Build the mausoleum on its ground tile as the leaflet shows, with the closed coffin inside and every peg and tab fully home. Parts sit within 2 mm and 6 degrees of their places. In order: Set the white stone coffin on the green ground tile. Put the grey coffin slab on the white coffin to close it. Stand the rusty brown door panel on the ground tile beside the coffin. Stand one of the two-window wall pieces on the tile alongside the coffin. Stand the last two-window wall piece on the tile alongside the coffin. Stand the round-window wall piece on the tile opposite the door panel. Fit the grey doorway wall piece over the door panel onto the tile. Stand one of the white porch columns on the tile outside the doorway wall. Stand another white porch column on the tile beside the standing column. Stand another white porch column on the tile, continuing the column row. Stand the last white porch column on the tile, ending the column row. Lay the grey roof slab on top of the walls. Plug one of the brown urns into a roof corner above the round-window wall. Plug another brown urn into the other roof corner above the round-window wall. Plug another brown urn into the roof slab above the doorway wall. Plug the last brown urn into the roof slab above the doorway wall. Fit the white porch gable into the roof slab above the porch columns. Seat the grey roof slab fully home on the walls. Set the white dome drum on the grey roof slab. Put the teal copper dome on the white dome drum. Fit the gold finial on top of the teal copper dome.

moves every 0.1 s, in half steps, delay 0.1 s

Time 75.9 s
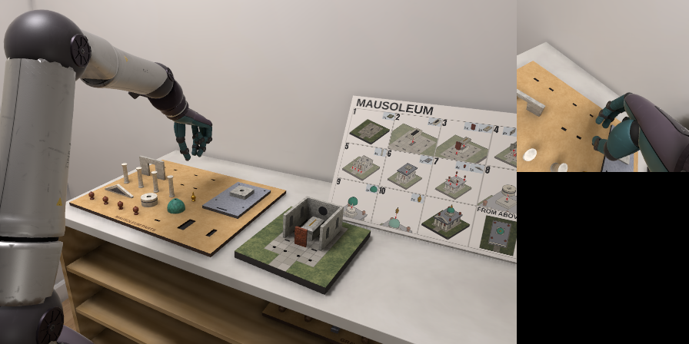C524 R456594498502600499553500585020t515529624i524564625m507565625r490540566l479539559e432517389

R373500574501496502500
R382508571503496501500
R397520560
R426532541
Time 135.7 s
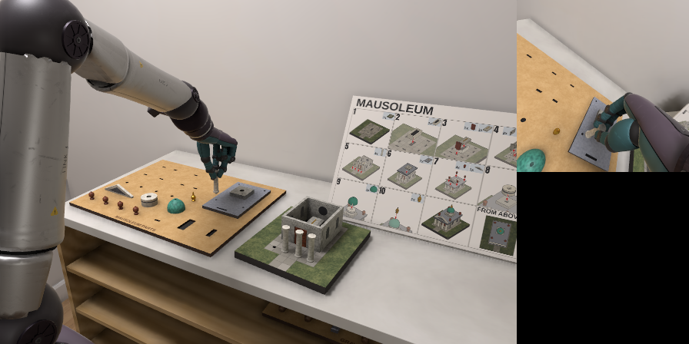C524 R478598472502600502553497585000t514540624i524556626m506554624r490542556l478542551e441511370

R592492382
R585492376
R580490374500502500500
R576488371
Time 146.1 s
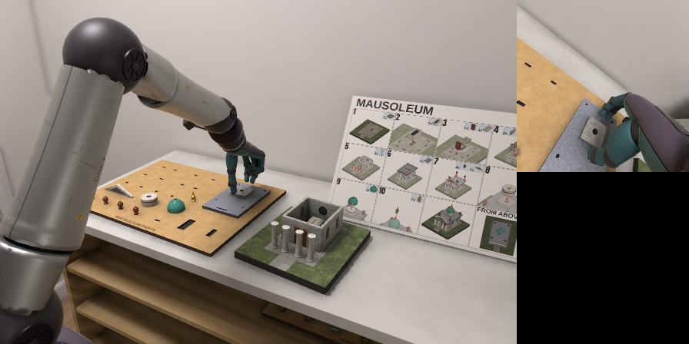C524 R491610484500600500550500587059t514510625i523584626m506584625r490540566l479539559e453519383

R499524498
hold
hold
hold
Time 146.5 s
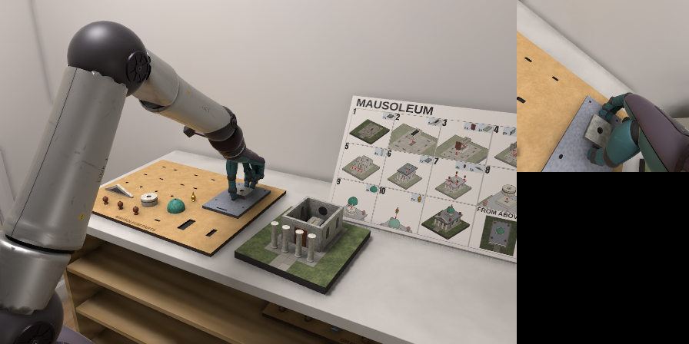C524 R491614484500600500550500587059t514510625i523584626m506584625r490540566l479539559e453520385

hold
Rt501505500i500496500m500495500
hold
Rt500505500i500496500m500495500
Rt500504500i500495500m500495500
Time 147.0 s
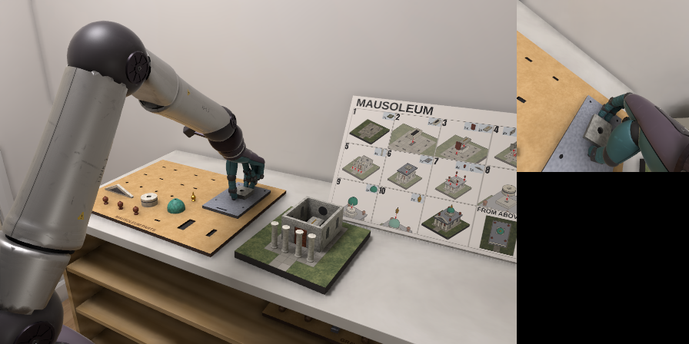C524 R491614484500600500550500587052t515513625i523580626m506580625r490540566l479539559e453520385

Rt500504500i500495500m500495500
Rt500504500i500495500m500495500
Rt500504500i500498500m500500499
Rt500505500i501500500m500501500
Rt500505499i500497499m500496499
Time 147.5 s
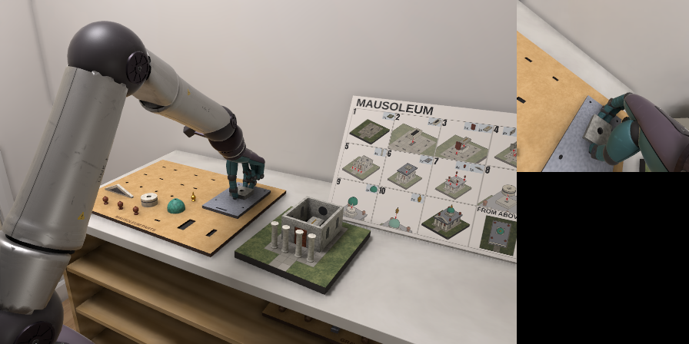C524 R491614484500600500550500587044t515518625i524577626m506577625r490540566l479539559e453520385

Rt500509498i500493499m500493499r500500498l500501498
Rt501513497i499490498m500490498r500500497l501500497
Ri499491499m500492498l501500497
R501494497t501514498m499492498r500500497l501501497
R500484496r500500497l501500498
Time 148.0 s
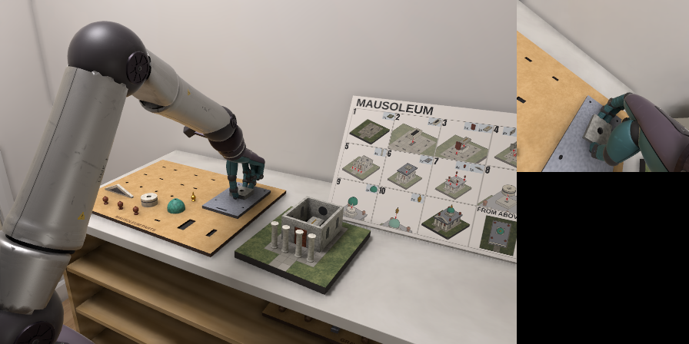C524 R491614484500600500550500587041t515519624i524575625m507575625r490540563l479539556e453520385

R503468492l500500498
R510448487m500492498r500500497l500500498
R523432471
R545424447500502500500t501515497r499501497l500501498
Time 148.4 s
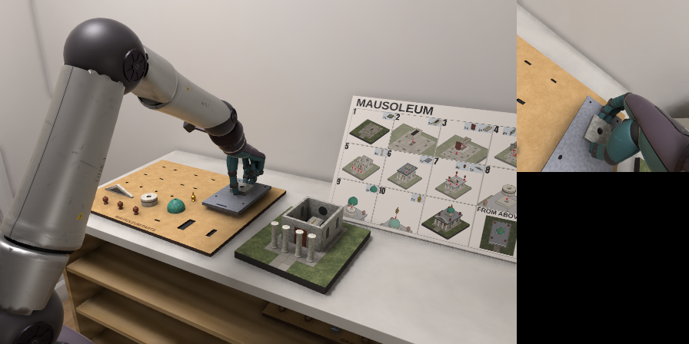C524 R492609483500600500550500587041t515518625i523574626m506574625r491540559l479540554e453519383

R564426424498504501500
R579434404
R586444395498504501500r500501499l500501499
R591454391
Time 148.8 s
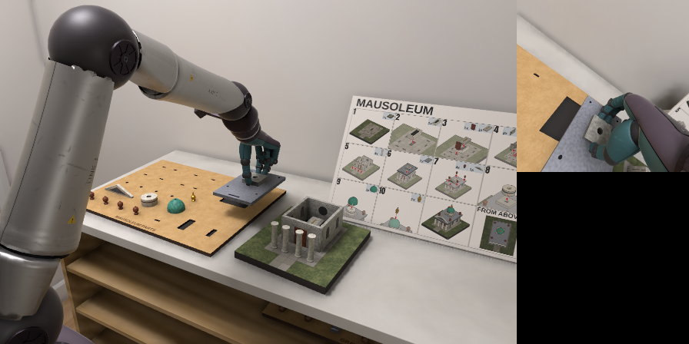C524 R503598470500600500552500586041t515518625i523574626m506574625r490541557l478541552e454514371

R590458389500504500500
R592460388500504500500r500502499
R590462389498504501500
R588468390498504501500
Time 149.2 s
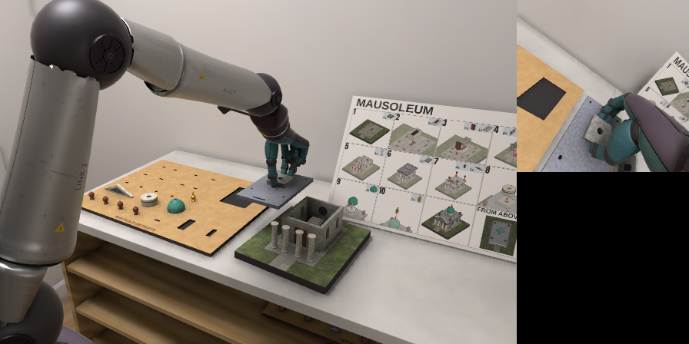C524 R518592452500600499553500585041t515518625i523574626m506574625r490543556l478542551e455512361

R579480402498504501500
R566498419500504500500
R546518444
R526534468
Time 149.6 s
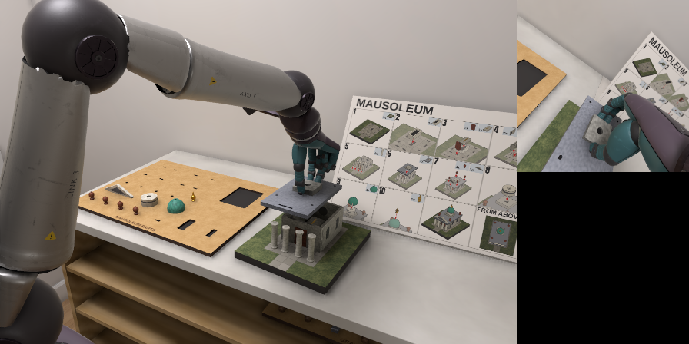C524 R529590440500600499555501584041t515518625i523574626m506574625r490543556l478542551e456512356

R511534485
hold
hold
R499502498
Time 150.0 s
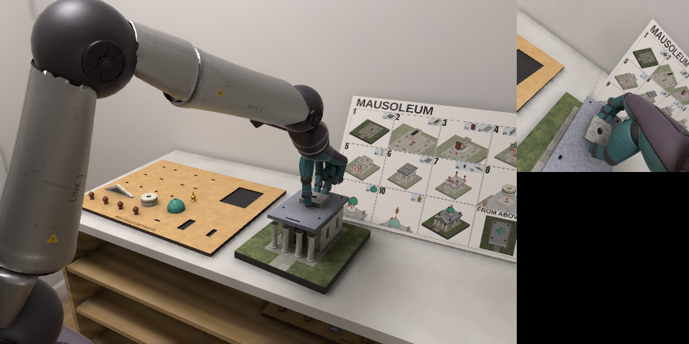C524 R531595437500600499555501583041t515518625i523574626m506574625r490543556l478542551e459513355

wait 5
R497496499
hold
hold
R497500499
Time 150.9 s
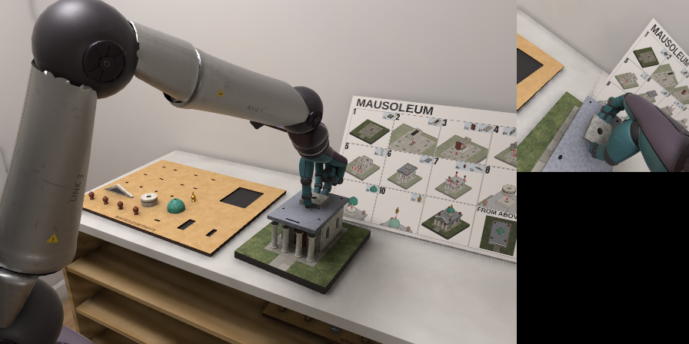C524 R531595437500600499555501583041t515518625i523574626m506574625r490543556l478542551e459513355

R497504497
R498506496
R498506496
R499506498
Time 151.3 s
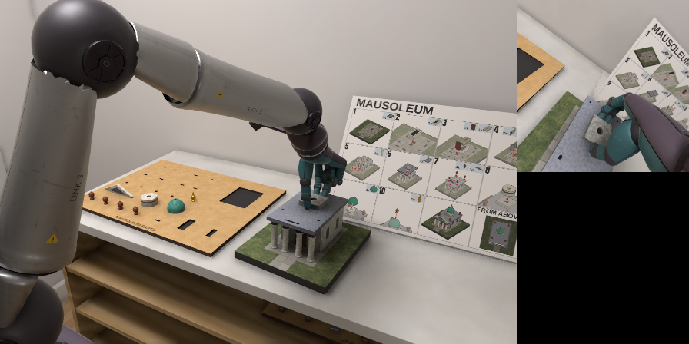C524 R531596437500600499555501583041t515518625i523574626m506574625r490543556l478542551e459513355

R497506499
R497506499
R499506498
R499506498
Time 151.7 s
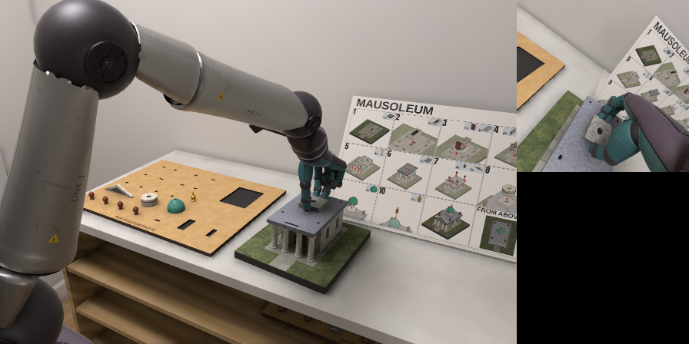C524 R531597437500600499555501583041t515518625i523574626m506574625r490543556l478542551e459513355

R499506498
hold
hold
hold
R499498498t500508499i500496499m500496499
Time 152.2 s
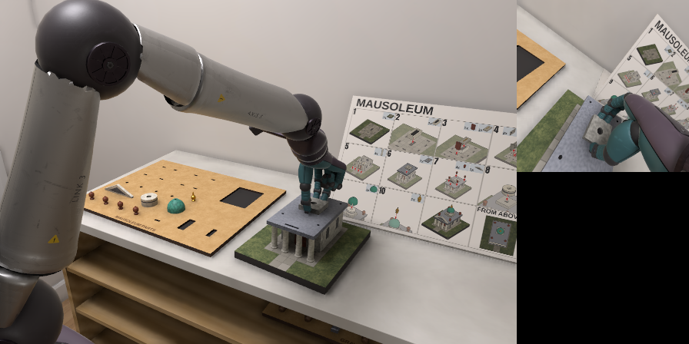C524 R531598437500600499555501583041t515518625i524574625m506575625r490543556l478542551e460513356

R499496498t500500501i500500501m500499500
R499494498t500498500i500502500m500502500
R499488498t500496500i500504500m500504500
R497474499t500492499i500510499m500510500r500499502l500499501
R494460500i500508500m500508500r500496503l500499504
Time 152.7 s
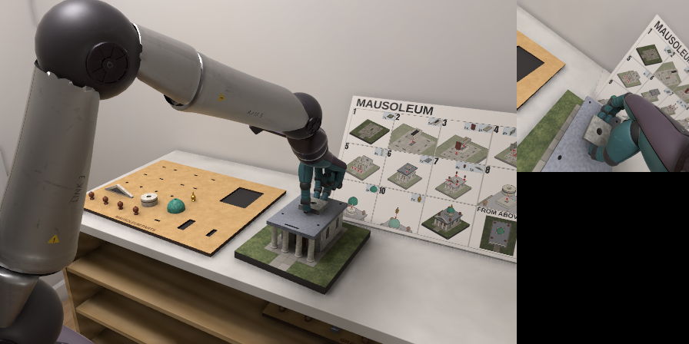C524 R531597437500600499555501583052t515513625i524580626m506580625r490543556l478541551e459513355

R474456504500498500500t500496500r500499505l500499503
R452460509t500499500r500499503l501499505
R419476518r500500502
R391490526500498500500r500501504l501499504
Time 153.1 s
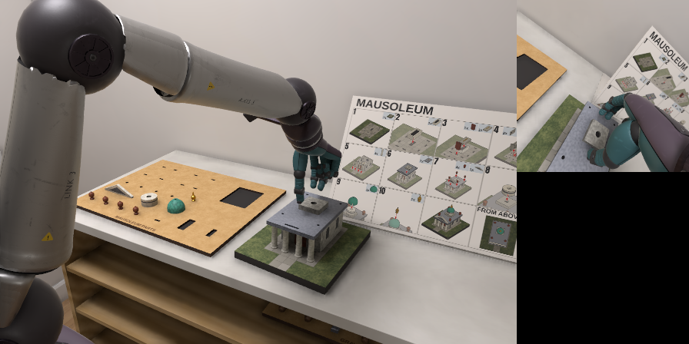C524 R527591438500600499555501584061t515509624i524585626m506585625r490541561l478540556e456512355

R373506529r500501504
R363512531500498500500r500500502
R361516530r500499501
R359518530502498499500r500499501
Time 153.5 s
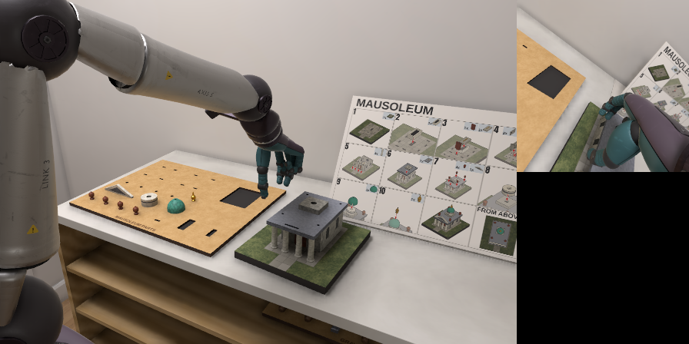C524 R505592443500600499554501584061t515509624i524585626m506585625r490541564l479539559e442508354

R361518530
R361518530500496500500r500500501
R361518530
R360518532501496502500
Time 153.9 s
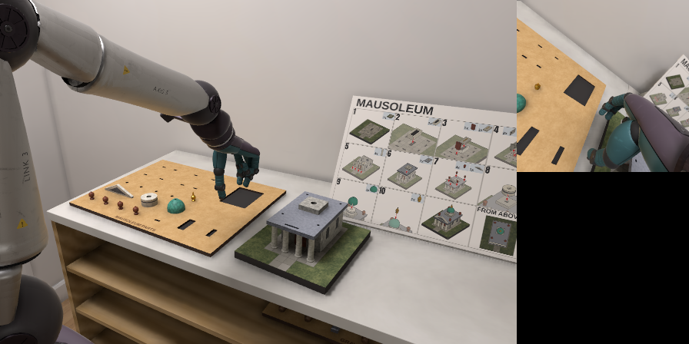C524 R483595448500600499553501585061t515509624i524585626m506585625r490540566l479539559e434507352

R360516532
R360516532
R361516531500498500500
R361518530500498500500
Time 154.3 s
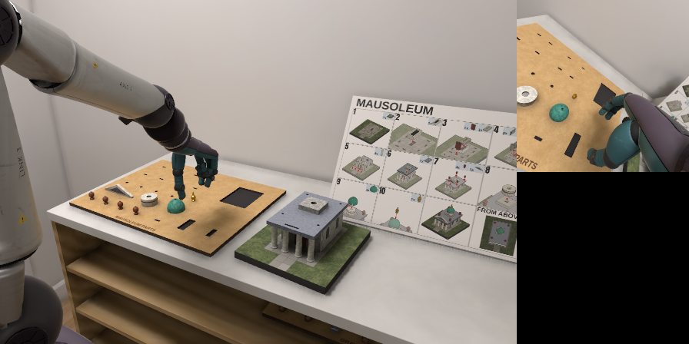C524 R460598453500600499552500586061t515509624i524585626m506585625r490541566l479539559e431506351

R361518531
R363520531502498499500
R373528529e517506541
R391536524e519508551
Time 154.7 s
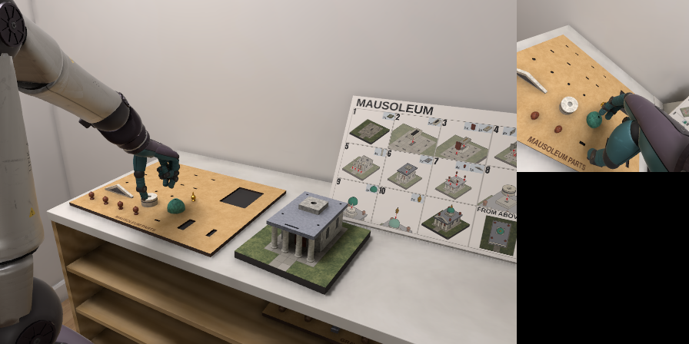C524 R442601458501600499551500586061t515509624i524585626m506585625r490541566l479539559e431507354

R423542517501498502500
R454542510
R477532503
hold
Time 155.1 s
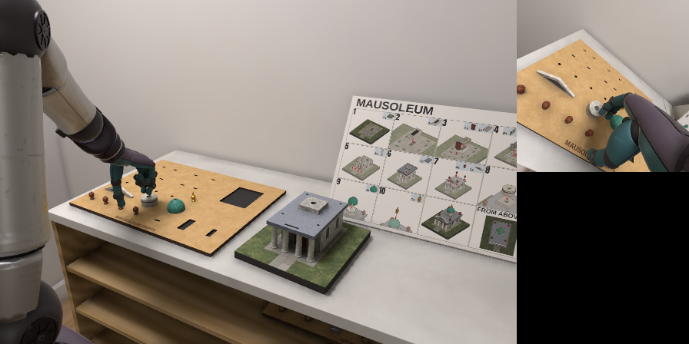C524 R429608461500600500550500587061t515509624i524585626m506585625r490541566l479539559e434508363

hold
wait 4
R503498497
R506498498
hold
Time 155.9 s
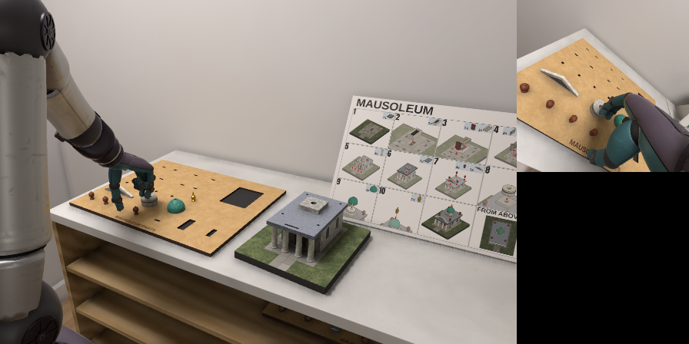C524 R428609461500600500550500587061t515509624i524585626m506585625r490541566l479539559e434508363

hold
hold
hold
R501510497t500512500i500489500m500488500
R501524497
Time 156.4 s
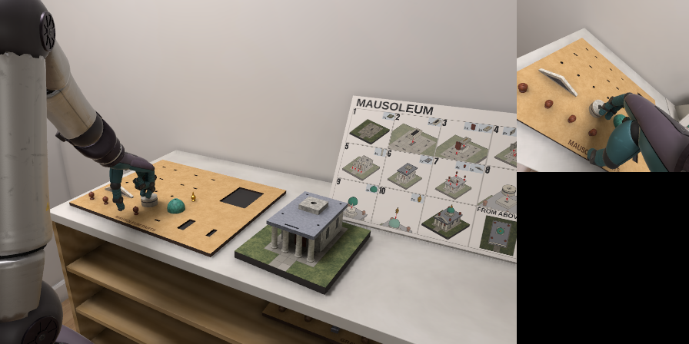C524 R429609461500600500550500587060t515509624i524584626m506584625r490541566l479539559e434508363

R501534497t500511500i500489500m500488500
R501534497t500510500i500494500
R499524498i500493500m500494500
Rt500503500i500494500m500495500
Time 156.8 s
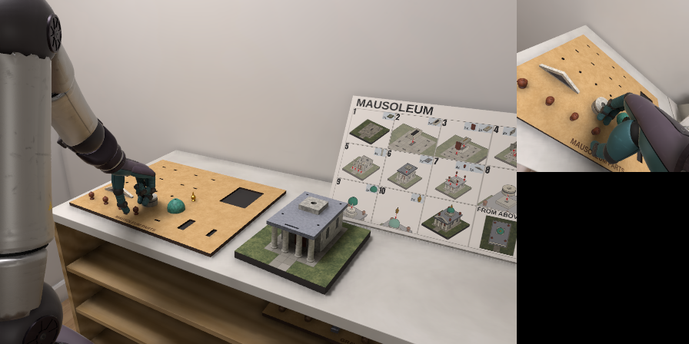C524 R429613461500600500550500587033t515523625i524572626m506571626r490541566l479539559e435509366

R501504497i500497499m500498499
Rt500506499i500496499m500497499r500500499l500500499
Rt500502500i500499500m500499500r500500501l500500501
Rr500500501l500500501
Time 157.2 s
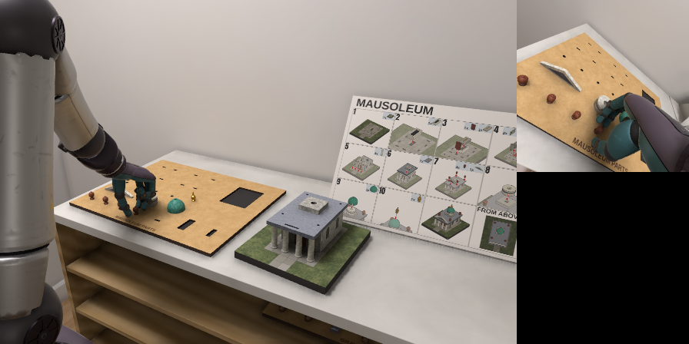C524 R429615461500600500550500587024t515527624i524566625m506566625r490541565l479539559e435509367

Rt500503500i500496500m500496500
Rt500504500i500495500m500495500
Rt500505500i500495500m500495500
Rt500504500i500495500m500495500
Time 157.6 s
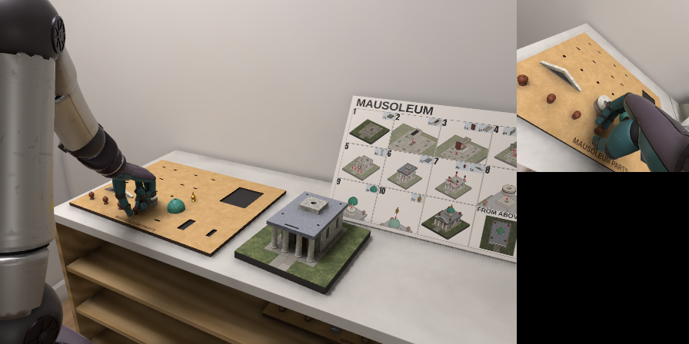C524 R429615461500600500550500587014t515532624i524561625m506561625r490540566l479539560e435509367

Rt500504500i500495500m500495500
Rt500504500i500495500m500495500
Rt500499500i500496500m500499500
Rt500504499i499498499m500499499r500500499l500500499
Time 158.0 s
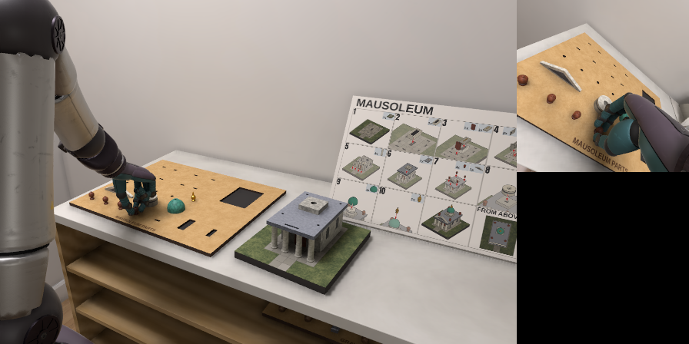C524 R429615461500600500550500587007t515535625i524557626m506557626r490540566l479539560e435509367

Rt501509497i499497498m500497498r500500497l500500497
Rt501513496i499496498m500495498l501500497
R501498497t501510497m500496498r500500497
R501490497i499495498m499495498r500500497l501501497
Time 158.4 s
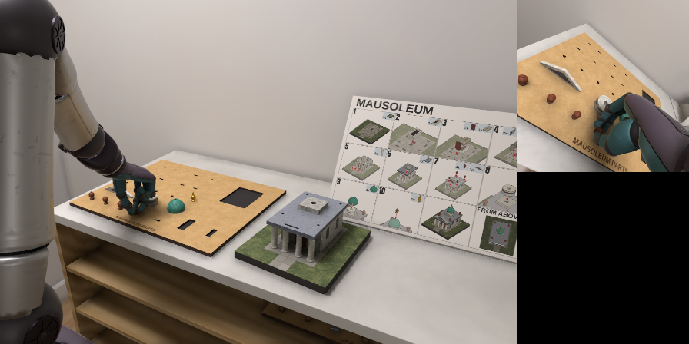C524 R429615461500600500550500587005t515536624i524556625m507557625r490540564l479539558e435509367

R503478497
R512464493t501510497r499500497l500500498
R528454484502502499500r499500497l500500498
R556458468l500500498
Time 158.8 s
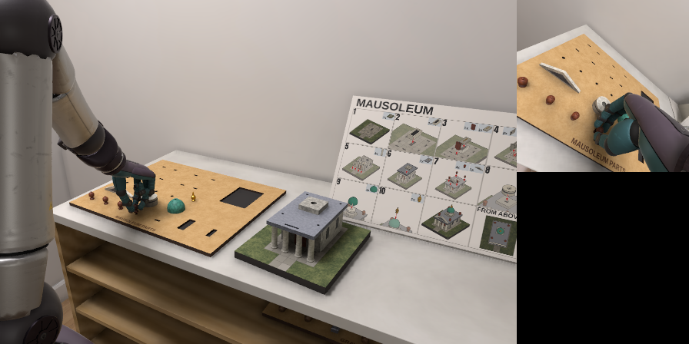C524 R430612460500600500550500587005t515536624i524556625m506556625r490540560l479540554e434508363

R585468454m500495498r500501497l500501498
R610482448500502500500i499494499l500501498
R627490447i499494498
R639496453500504500500
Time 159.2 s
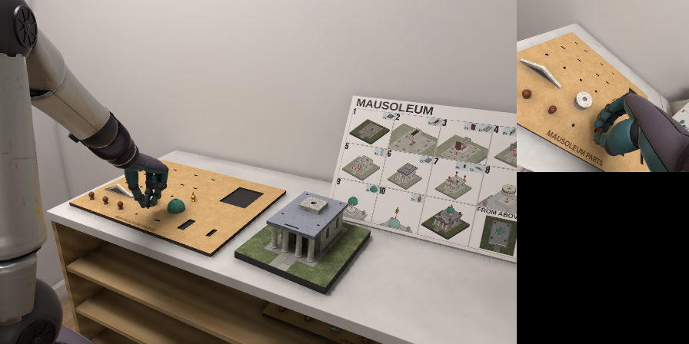C524 R443607454500600500551500586005t515536624i524556626m506556625r490541557l478541552e431507354

R643498458t501511497r500502499l500501499
R645498464501504497500
R647498467
R648494471501502497500
